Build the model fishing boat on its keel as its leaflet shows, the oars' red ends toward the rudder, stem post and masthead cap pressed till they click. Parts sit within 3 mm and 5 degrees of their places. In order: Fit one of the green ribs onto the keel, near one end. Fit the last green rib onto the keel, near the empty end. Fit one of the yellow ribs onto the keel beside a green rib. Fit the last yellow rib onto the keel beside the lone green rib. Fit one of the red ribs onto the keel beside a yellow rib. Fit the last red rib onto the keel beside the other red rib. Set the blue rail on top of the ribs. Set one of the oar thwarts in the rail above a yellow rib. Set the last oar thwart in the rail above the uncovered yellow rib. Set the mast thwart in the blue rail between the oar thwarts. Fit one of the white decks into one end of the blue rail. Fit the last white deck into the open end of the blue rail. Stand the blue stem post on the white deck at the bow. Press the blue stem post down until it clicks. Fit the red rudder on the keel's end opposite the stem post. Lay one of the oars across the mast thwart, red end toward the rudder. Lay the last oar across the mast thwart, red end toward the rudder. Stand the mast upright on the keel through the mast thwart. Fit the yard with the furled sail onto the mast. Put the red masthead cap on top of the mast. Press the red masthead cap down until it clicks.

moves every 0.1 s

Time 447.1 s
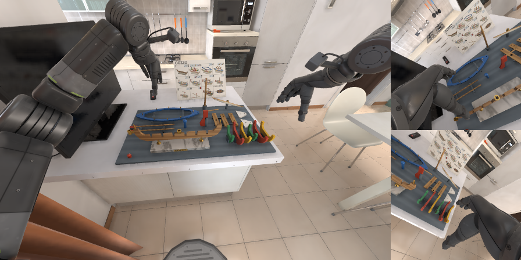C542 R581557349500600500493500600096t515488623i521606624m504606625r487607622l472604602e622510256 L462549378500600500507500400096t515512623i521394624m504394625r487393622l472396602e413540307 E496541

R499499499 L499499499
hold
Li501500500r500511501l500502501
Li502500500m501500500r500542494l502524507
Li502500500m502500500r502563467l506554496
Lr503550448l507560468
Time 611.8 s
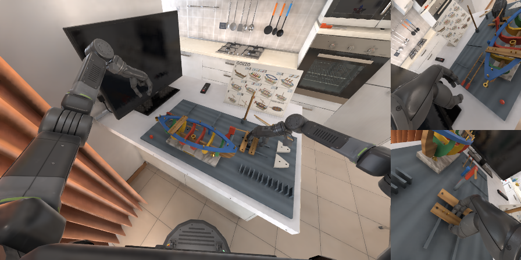C547 R579638358499600501413499550024t515528625i524567626m506567625r491540563l479539557e622567277 L436584398500600500416500446024t515473624i524434625m506433625r490459566l479461560e411561315 E503547

Rr499500497
Rl500501498
hold
R500497498t500507498r500501498l500501498
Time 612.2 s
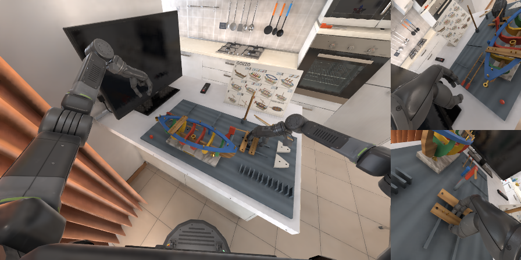C547 R579638358499600501413499550025t515527625i524567625m506567625r490540561l478540555e622567277 L436584398500600500416500446024t515473624i524434625m506433625r490459566l479461560e411561315 E503547

R500491498
R500478499
R500463499
R500450498e506477499
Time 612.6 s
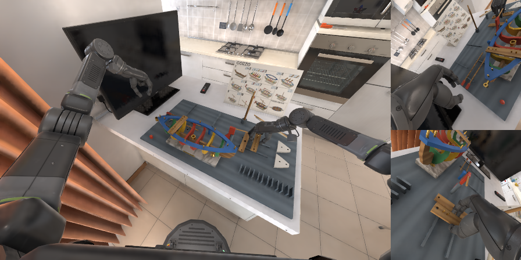C547 R579628358500600501413499550025t515528624i524567625m506567626r490541559l478541553e623564276 L436584398500600500416500446024t515473624i524434625m506433625r490459566l479461560e411561315 E503547

R499441499
R499440499
R498448499499500500500
R492461497
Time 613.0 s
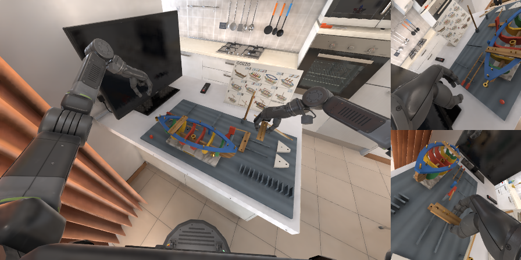C547 R579606358500600500413500550024t515528624i524567625m506567626r490541559l478541553e625555275 L435584398500600500416500446024t515473624i524434625m506433625r490459566l479461560e411561315 E503547

R482475496
R468486493
R454493491e494496510
R442495488e491494515
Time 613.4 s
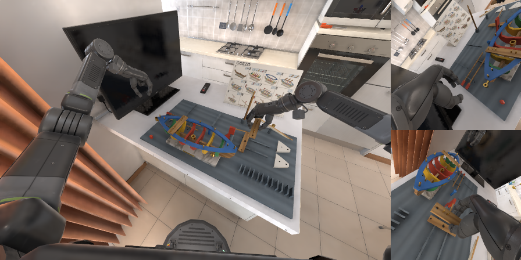C547 R564601355500600500413500550024t515528624i524567625m506567626r490541559l478541553e624553277 L436584398500600500416500446024t515473624i524434625m506433625r490459566l479461560e411561315 E503547

R435496487
R433498486
R432496486
R435497486
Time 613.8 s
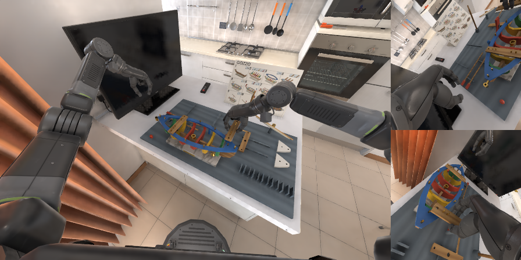C547 R538599350500600500413500550024t515528624i524567625m506567626r490541559l478541553e618551286 L436583398500600500416500446024t515473624i524434625m506433625r490459566l479461560e411560315 E503547

R438497487e473493529
R446498488
R458498491
R474503494
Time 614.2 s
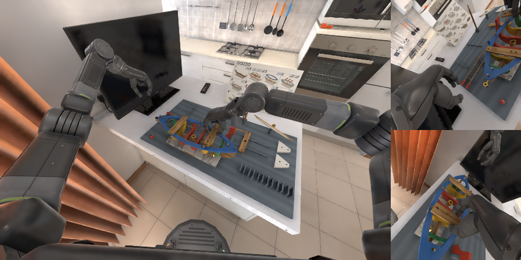C547 R518600346500600500413500550024t515528624i524567625m506567626r490541559l478541553e608549296 L436584398500600500416500446024t515473624i524434625m506433625r490459566l479461560e412561315 E503547

R487507496
R497508498
R500504498
hold
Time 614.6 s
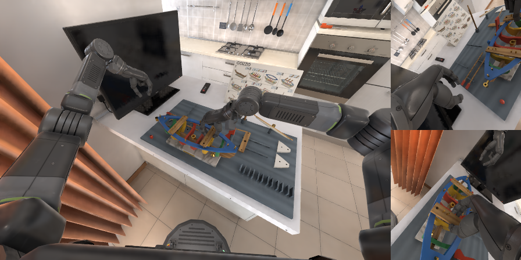C547 R515602346500600500413500550024t515528624i524567625m506567626r490541559l478541553e605550298 L436584398500600500416500446024t515473624i524434625m506433625r490459566l479461560e411561315 E503547

hold
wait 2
R501499499500501500500
R501499499501501500500
R501499499502500501500
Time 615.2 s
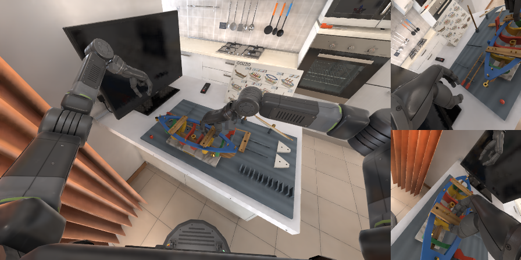C547 R515602346500600501414500551024t515528624i524567625m506567626r490541559l478541553e606550298 L436584398500600500416500446024t515473624i524434625m506433625r490459566l479461560e411561315 E503547

R501500499503499501500
R501502499503500501500t500506499m500495498r500501500
R501504498
R501505498501500500500
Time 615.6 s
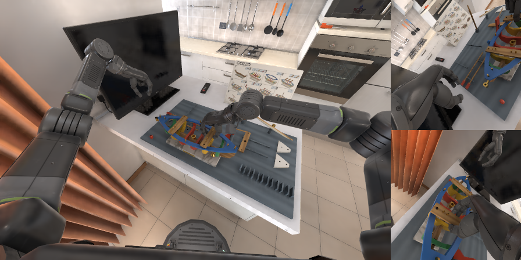C547 R516604346499600504414497550025t515527625i524567625m507566625r490542559l478541553e607551297 L436584398500600500416500446024t515473624i524434625m506433625r490459566l479461560e411561315 E503547

R501504499
hold
R500500499
hold
